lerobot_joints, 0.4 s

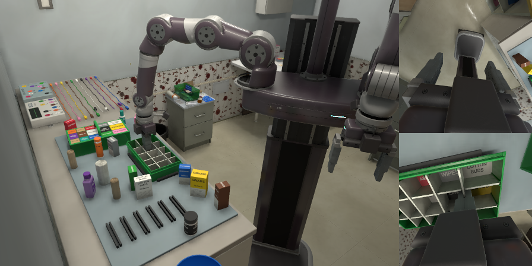R joints 90 75 4 88 0 13 -51, 62 -600 52, 0 0 -100, -63 -78 0, 3. L joints -18 10 27 120 0 24 18, 335 101 299, 0 0 -100, 0 -100 0, 94. Torso joints 870. Base. Camera 977 -102 718, -83 -24 -50, -29 96 2
{"right_j1.pos": 89.7, "right_j2.pos": 75.0, "right_j3.pos": 3.8, "right_j4.pos": 88.4, "right_j5.pos": -0.2, "right_j6.pos": 12.7, "right_j7.pos": -50.6, "right_grip.pos": 3, "left_j1.pos": -17.8, "left_j2.pos": 9.6, "left_j3.pos": 26.9, "left_j4.pos": 120.0, "left_j5.pos": -0.1, "left_j6.pos": 23.6, "left_j7.pos": 17.9, "left_grip.pos": 100, "t1.pos": 869.7, "forward.pos": 0.0, "left.pos": 0.0, "turn_left.pos": 0.0}

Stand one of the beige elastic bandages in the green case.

{"right_j1.pos": 89.7, "right_j2.pos": 72.9, "right_j3.pos": 4.1, "right_j4.pos": 90.3, "right_j5.pos": -0.3, "right_j6.pos": 12.4, "right_j7.pos": -50.4, "right_grip.pos": 38, "left_j1.pos": -17.5, "left_j2.pos": 9.5, "left_j3.pos": 26.9, "left_j4.pos": 120.0, "left_j5.pos": 0.0, "left_j6.pos": 23.6, "left_j7.pos": 17.5, "left_grip.pos": 100, "t1.pos": 869.6, "forward.pos": -0.1, "left.pos": -0.1, "turn_left.pos": 0.0}
